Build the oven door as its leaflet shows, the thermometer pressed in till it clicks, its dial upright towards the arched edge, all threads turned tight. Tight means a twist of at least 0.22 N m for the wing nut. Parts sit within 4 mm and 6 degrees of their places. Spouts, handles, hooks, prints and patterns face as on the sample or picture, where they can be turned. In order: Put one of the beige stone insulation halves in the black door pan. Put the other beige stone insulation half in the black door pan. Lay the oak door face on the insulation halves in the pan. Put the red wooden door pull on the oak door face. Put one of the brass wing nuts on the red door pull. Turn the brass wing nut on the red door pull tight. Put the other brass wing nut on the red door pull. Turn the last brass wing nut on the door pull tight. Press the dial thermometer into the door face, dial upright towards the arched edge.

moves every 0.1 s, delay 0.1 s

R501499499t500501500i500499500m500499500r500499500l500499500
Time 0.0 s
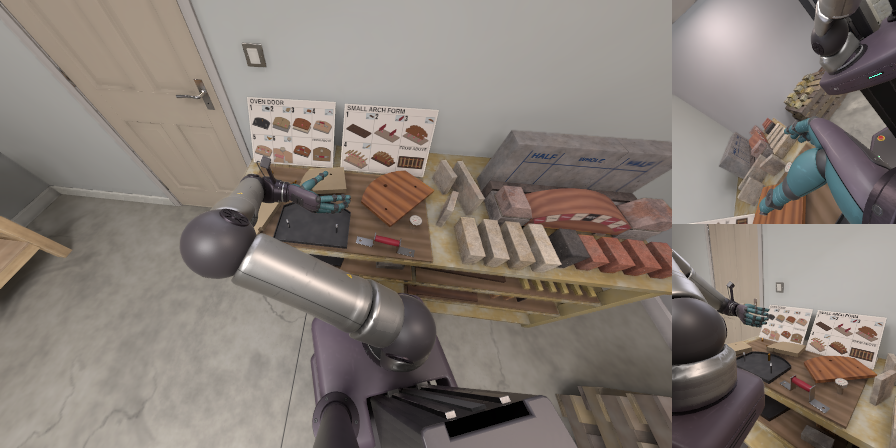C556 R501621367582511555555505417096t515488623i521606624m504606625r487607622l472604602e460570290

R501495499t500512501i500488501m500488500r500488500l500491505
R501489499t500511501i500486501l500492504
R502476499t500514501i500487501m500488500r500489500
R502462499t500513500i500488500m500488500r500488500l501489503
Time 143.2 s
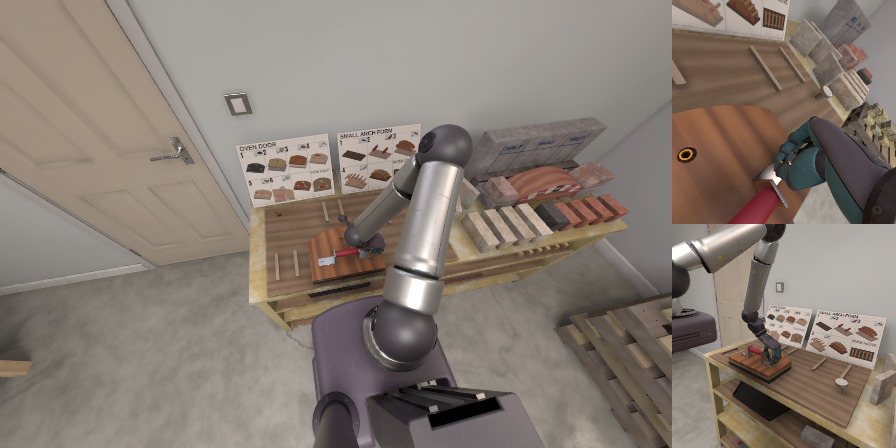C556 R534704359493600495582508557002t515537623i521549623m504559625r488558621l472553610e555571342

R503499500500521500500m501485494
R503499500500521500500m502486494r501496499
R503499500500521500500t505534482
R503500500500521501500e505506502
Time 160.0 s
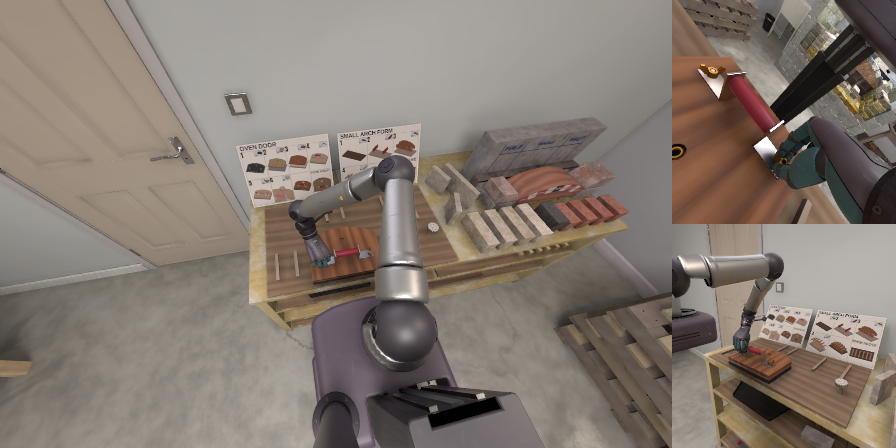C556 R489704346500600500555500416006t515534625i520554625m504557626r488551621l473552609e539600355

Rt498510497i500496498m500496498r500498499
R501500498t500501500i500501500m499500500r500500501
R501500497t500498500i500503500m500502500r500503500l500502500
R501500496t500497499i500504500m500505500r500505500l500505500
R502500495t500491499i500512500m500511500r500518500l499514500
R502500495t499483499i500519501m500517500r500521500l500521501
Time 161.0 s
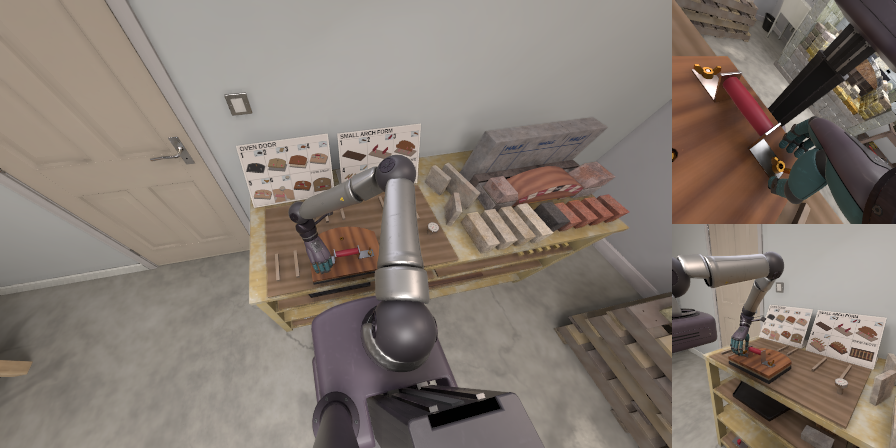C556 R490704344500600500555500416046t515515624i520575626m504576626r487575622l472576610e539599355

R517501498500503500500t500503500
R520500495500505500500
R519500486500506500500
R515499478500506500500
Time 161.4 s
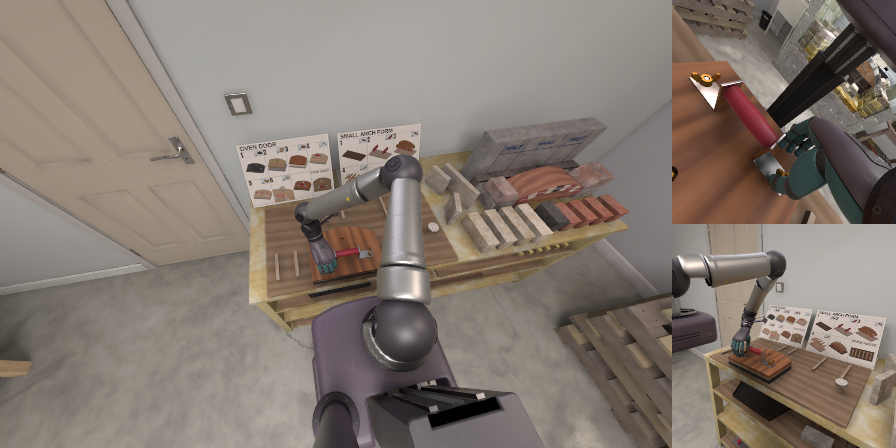C556 R494705343500600500552500414043t515518624i521575626m504576626r487576622l472578609e543598355

R505499472500506500500
R494499471500506501500t500504500
R481499476500507501500t499505500
R473499485500507500500
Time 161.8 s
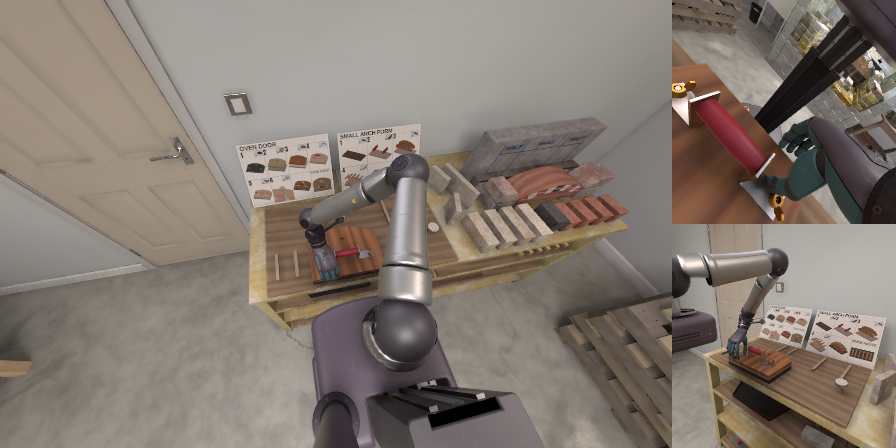C556 R495705336500600500546500411044t517516625i521575626m504576626r487576622l472578609e547597354

R470499498500507500500t498504500
R473500510500506500500
R481500520500506500500t496500500
R491501526500506500500
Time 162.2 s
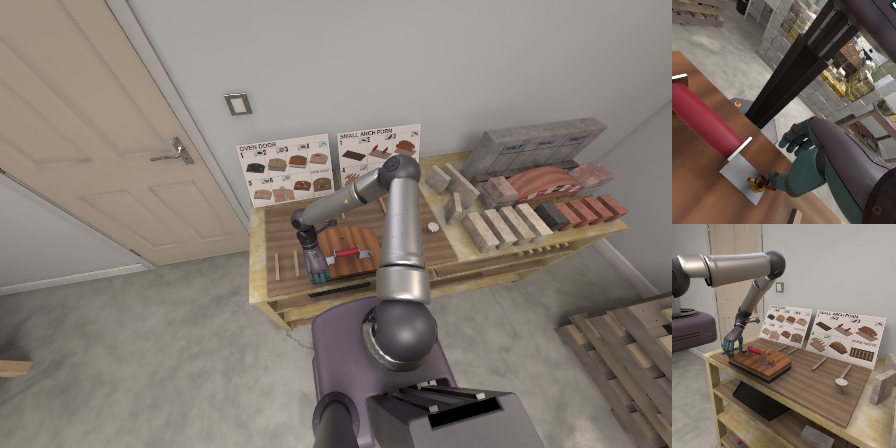C556 R487704335500600500539500408038t517522625i521575626m504576626r487576622l472578609e542598355

R504501527500507500500t496497500
R516500522500507500500t498495500
R525500512500507500500t500494500
R528499500500507500500t502495500
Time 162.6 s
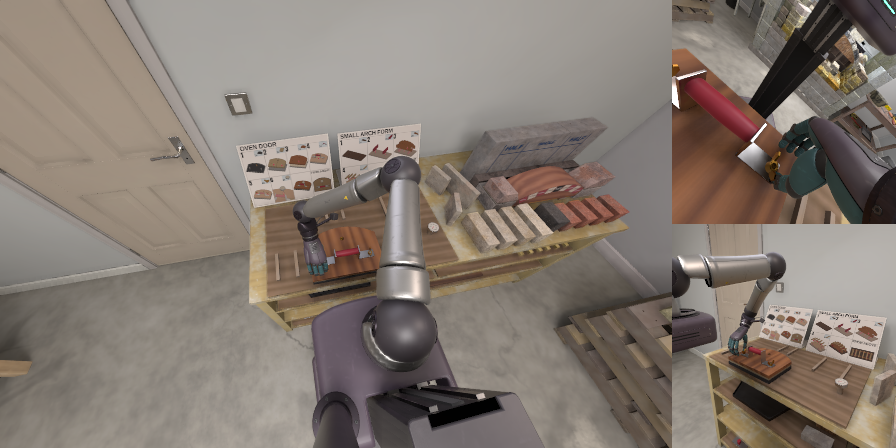C556 R488705343501600500532500405039t511521624i521575626m504576626r487576622l472578609e543600355

R525499487500507500500t504496500
R518499477500507500500t506499500
R507500471500507500500t506502500
R495500470500506500500t505505500
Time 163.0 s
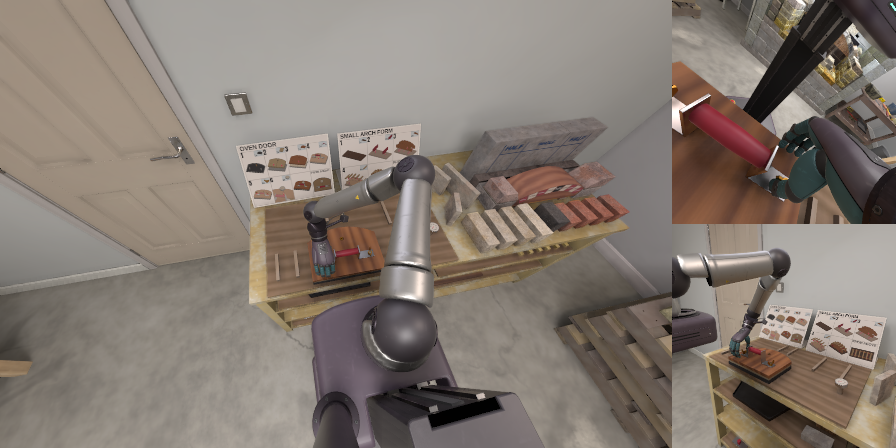C556 R494705339500600500525500403048t513512624i521575626m504576626r487576622l472578609e550598353

R482499476500506500500t503507500
R473499485500506500500t500507500
R470499498500507500500t498506500
R473499510500507501500t497505500
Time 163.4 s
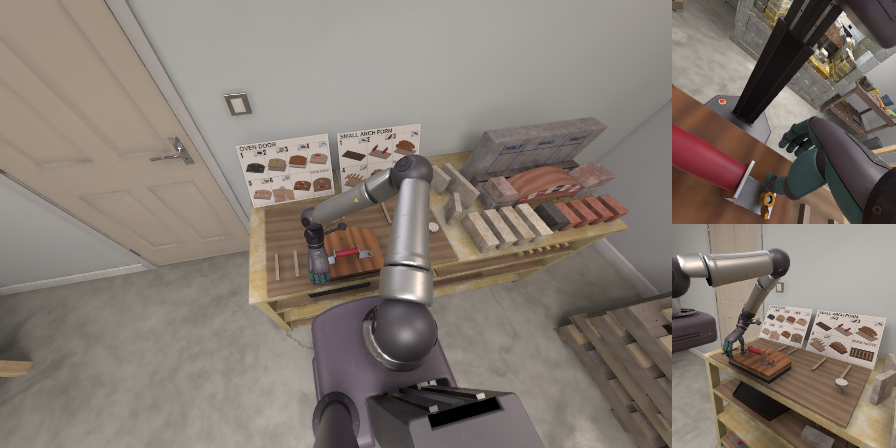C556 R489705333501600500518500402043t520517625i521575626m504576626r487576622l472578609e549598354

R481500521500507501500t495503500
R491500527500506501500t495500500
R504500527500506500500t495497500
R516500522500507500500t497495500
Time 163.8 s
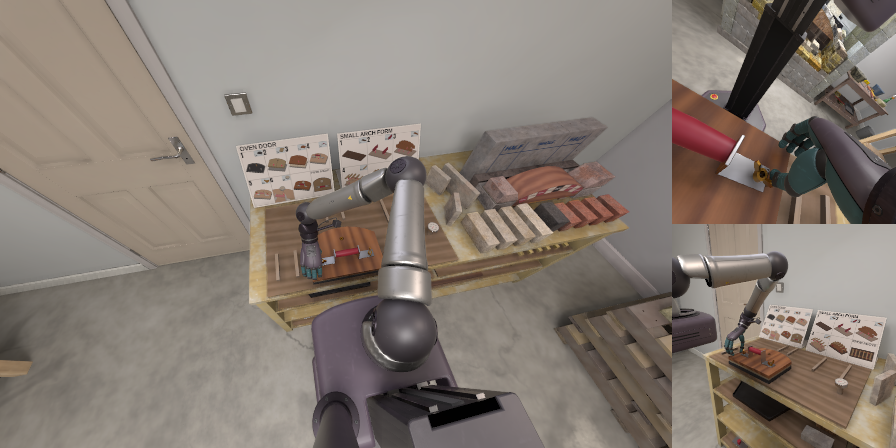C556 R483704339500600500510500401036t515524624i521575626m504576626r487576622l472578609e546600355

R525500511500507500500t498494500
R528500500500507500500t500494500
R525499487500507500500t502494500
R518499477500507500500t505496500
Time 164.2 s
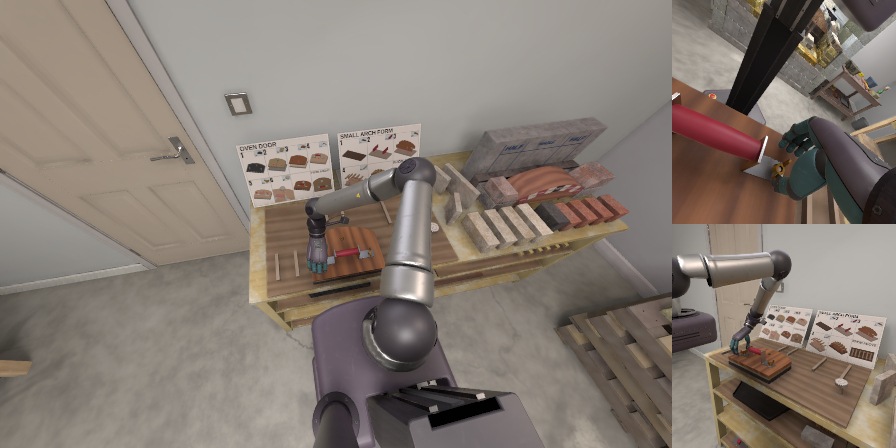C556 R490705343500600500503500400042t510518624i521575626m504576626r487576622l472578609e552599353

R506499471500507500500t506499500e513497496
R494499470500507500500t506503500
R482499476500507500500t504506500
R473499485500506500500t502507500
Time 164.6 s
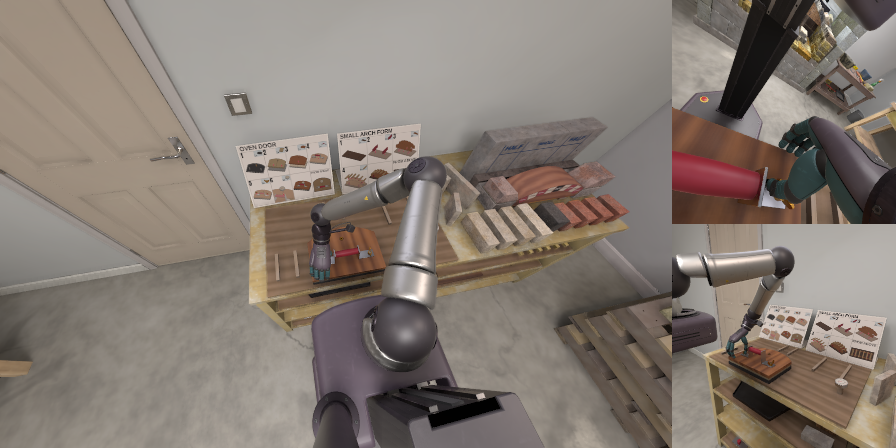C556 R491705335500600500495500400048t516512624i521575626m504576626r487576622l472578609e556598352

R470500499499506500500t500508500
R472500511500507500500t498507500
R481500521500507500500
R492500527500507500500t495502500
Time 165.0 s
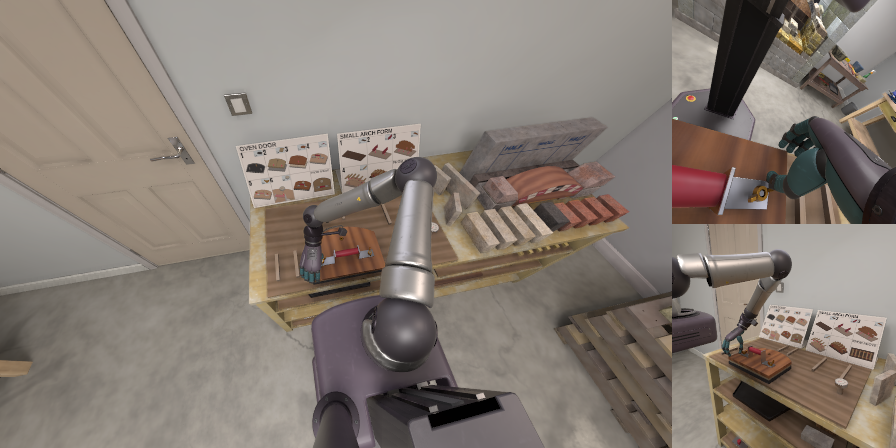C556 R483705335501600500488500401039t520521624i521575626m504576626r487576622l472578609e552599353

R505500527500506501500t495498500
R516500523500506501500t495496501
R525500512500506500500t497494501
R528500500500507500500t499493501
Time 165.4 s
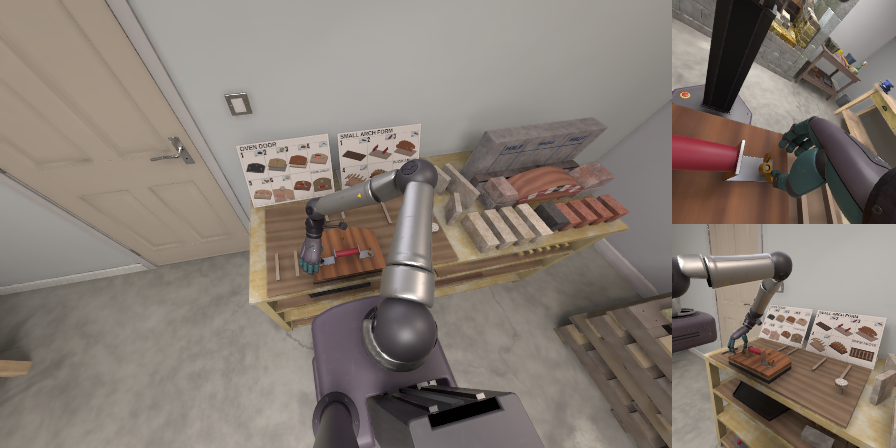C556 R484705343500600500481500402037t513523624i521575626m504576626r487576622l472578609e553601353

R525499487500507500500t501494500
R518499478500507500500t503495500
R506499472500507500500t505498500
R493499471500507500500t506501500
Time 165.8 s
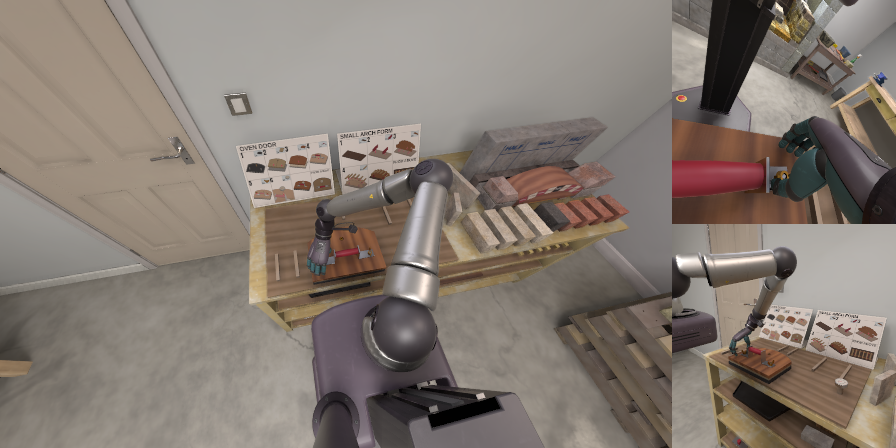C556 R490705340500600500473500404047t511514624i521575626m504576626r487576622l472578609e560599351

R481499477500507500500t505504500
R473499486500507500500t503506500
R471499499500506500500t501508500
R472500511500506500500t499508500
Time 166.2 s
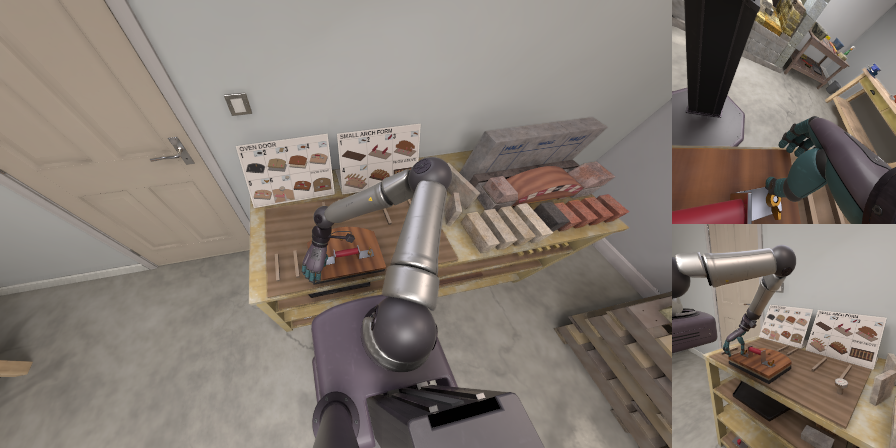C556 R485705333500600500466500406047t518514625i521575626m504576626r487576622l472578609e559598351

R481500522500506500500t498507499
R491500527500507500500t496504499
R505500527500507500500t495500499
R517500523500507501500t495497500
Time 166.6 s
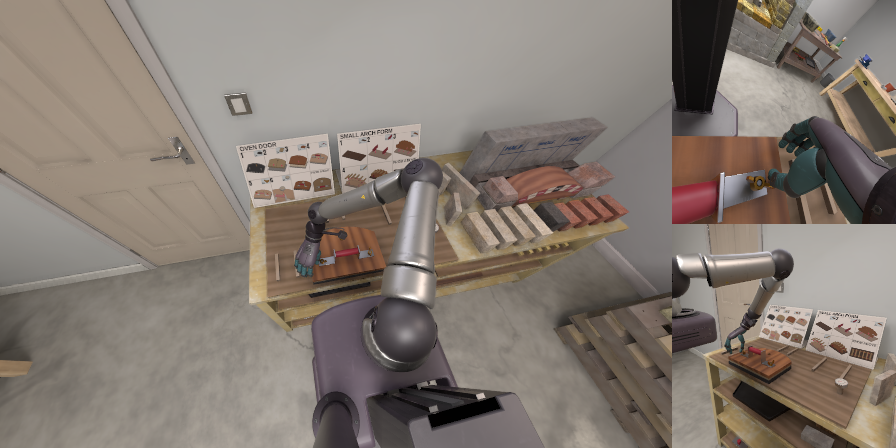C556 R479705340501600500460500409036t518524624i521575626m504576626r487576622l472578609e555600353

R525500512500507501500t496495501
R527500500500506500500t498493501
R523499489500506500500t500493501
R515499482500506500500t502494501
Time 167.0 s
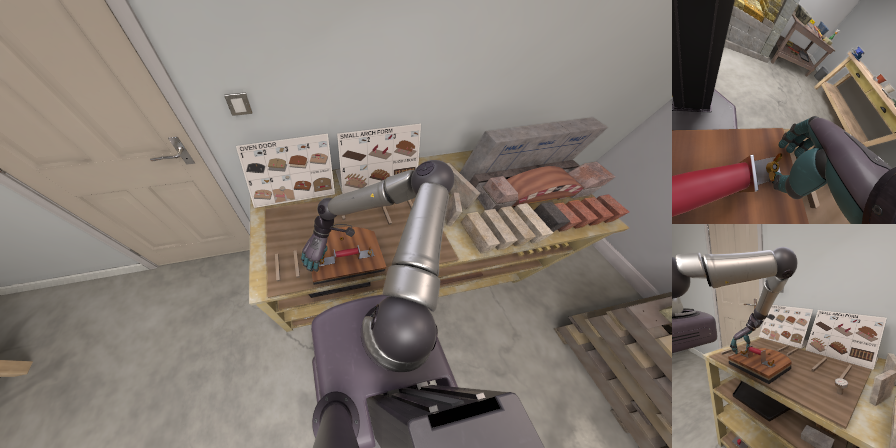C556 R486705343500600500453500412039t511521624i521575626m504576626r487576622l472578609e562599351

R507499480500505500500
R502499482500504500500t505499500
R502499492502503499500t506501500
R504498502503502498500t506504500
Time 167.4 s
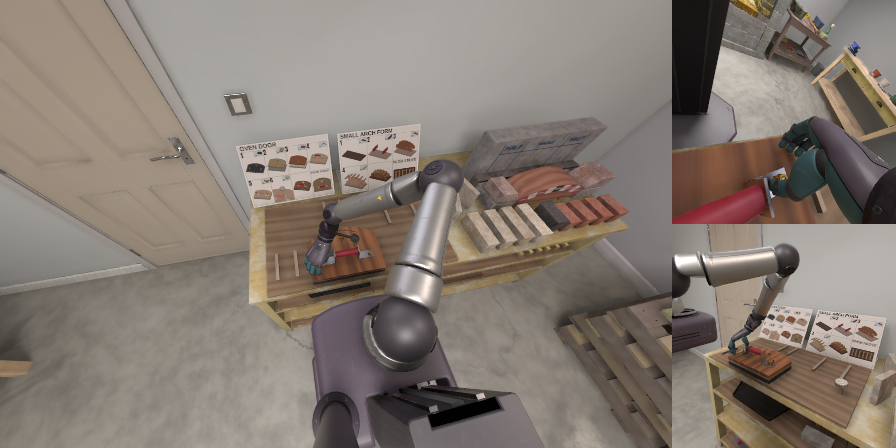C556 R488705339500600500448500414048t512513625i521575626m504576626r487576622l472578609e565597349

R505497510504501497500t505506500
R505497512505500497500t503506500
R505498511504500497500t500503500
R504498508503500498500t498505500i500494500m500494500r500495500l500494500
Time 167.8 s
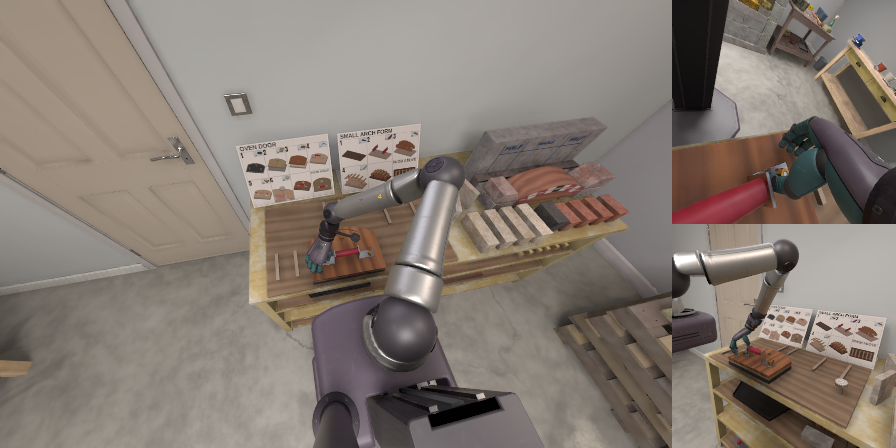C556 R490704342503600505447506415042t517518625i521575626m504576626r487576622l472578609e565595348

R503498505502500499500t498505500
R502499503t499505500i500494500m500494500r500495500l500494500
R501499502t500505500i500494500m500494500r500495500l500495500
Rt500505500i500494500m500494500r500495500l500495500
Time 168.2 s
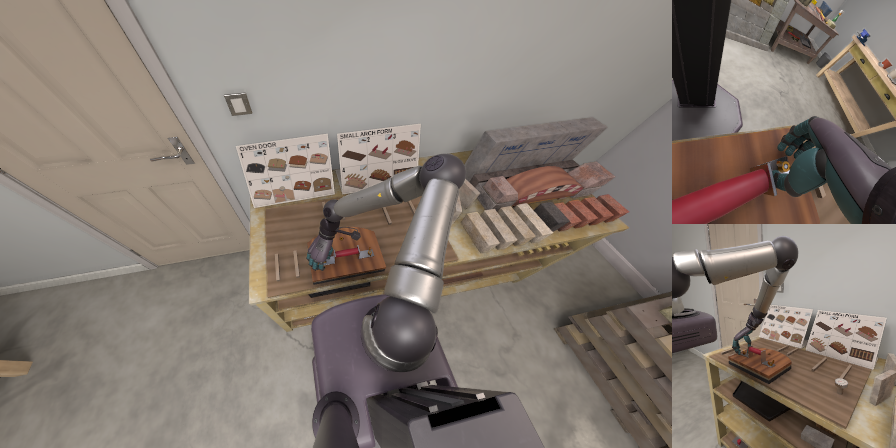C556 R491704344504600507448508415030t515524625i521568626m504569626r488570622l472571609e564593348

Rt500505500i500494500m500494500r500495500l501495500
Rt499505500i500494500m500494500r500495500l501495500
Rt500505500i500494500m500494500r500495500l500495500
Rt500505500i500493500m500494500r500494500l500496500
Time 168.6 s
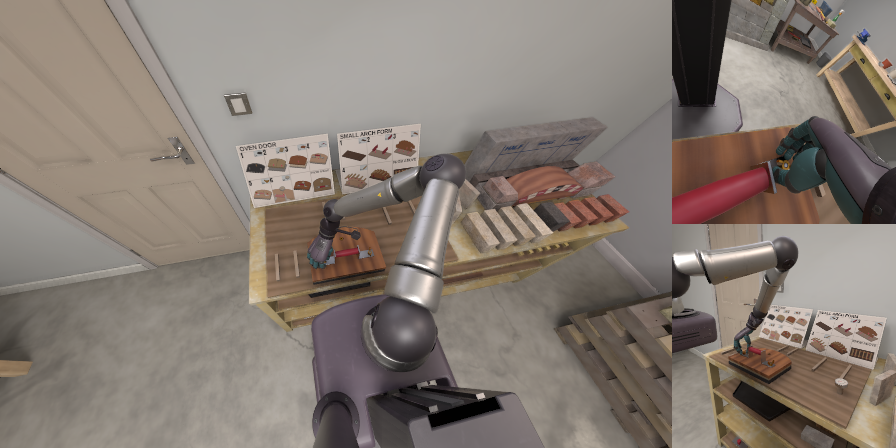C556 R491704344504600507448508415017t515530625i521561626m504562626r488564622l473565609e564593348

Rt500505500i500493500m500499500r500494500l500496500
Rt500505500i500493500m500499499r500494500l500496500
R501500499501501499500t500506500i500495499r500494500l500496500
R500500499501503499500t500506500r500494500l500496500
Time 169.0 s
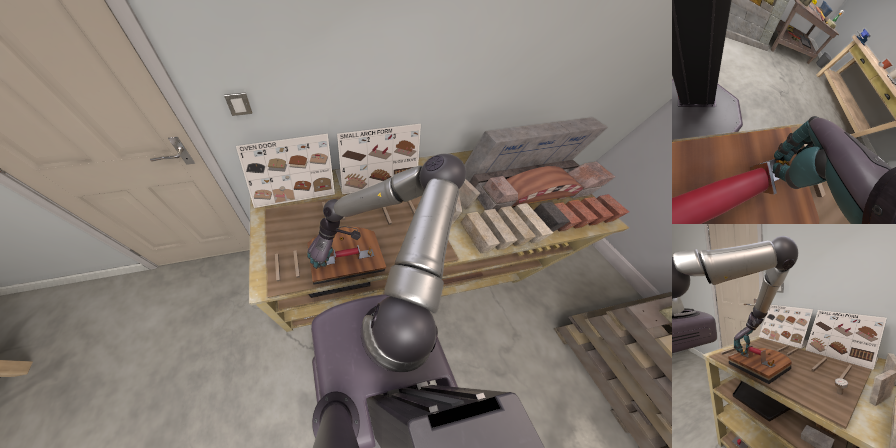C556 R491704344504600507448508415007t515535625i521553626m504560626r487557622l472560609e564593348

R500500499500506500500t501509497i499494498m501496499r500497499l500492500
R500500499500509500500t503524489i498487494m501492496r501495498
R500500499500512500500t505536480i498478490m501489495r501493497
R499499498500515500500t505538478i498477488m500489495r501493497
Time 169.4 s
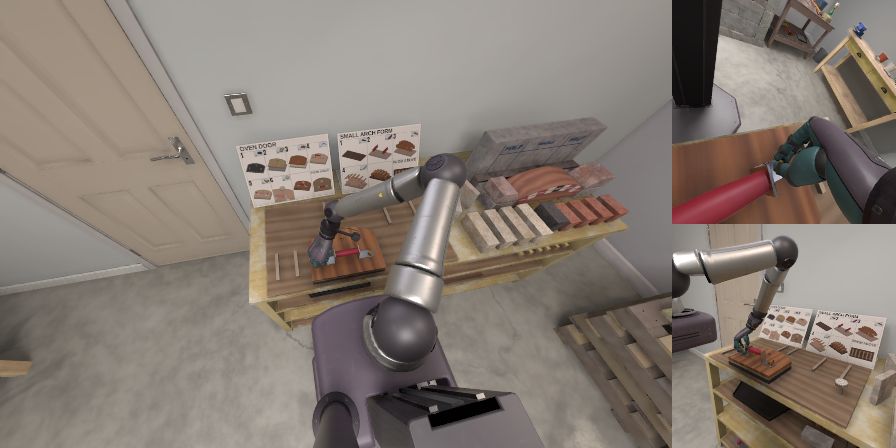C556 R490704344505600507442509419002t515538624i520551626m504558625r487555622l472552609e565592348

R499499498500518500500i499475487m500488495l500499500
R499499498500520500500r501494497
R499499499501520500500
R499499499501521500500
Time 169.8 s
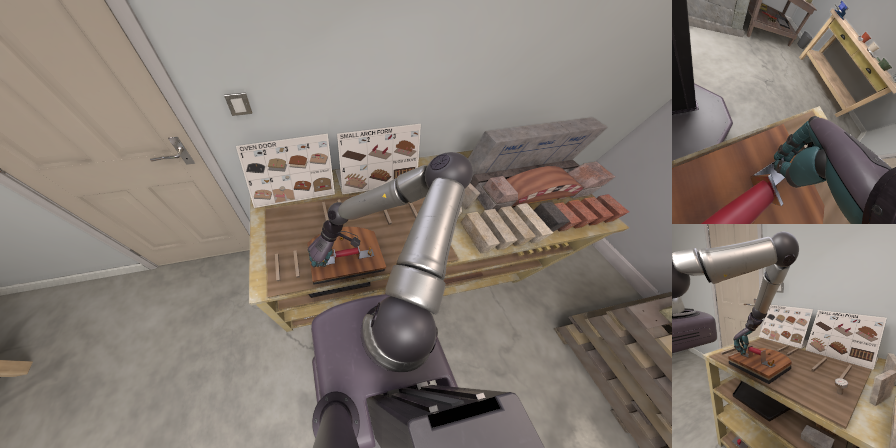C556 R490704343506600505428508431000t515539624i521551626m503558625r487553621l472550609e567591347

R499499499501521500500e509495494
R499499499500522500500
R498499499500522500500
R498499500501522500500
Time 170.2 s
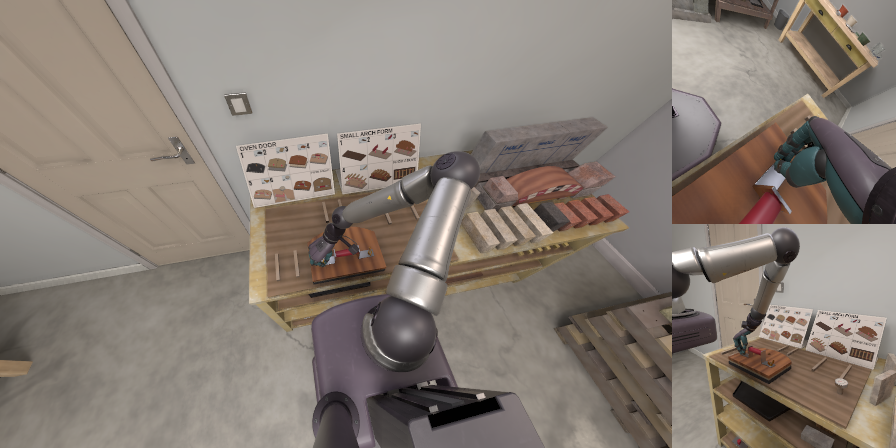C556 R489704343507600504415508448000t515539624i521551626m503558625r487553621l472550609e569589345

R498499500501522500500
R499499500501521499500e492485498
R499499500501519499500
R499499500500515500500
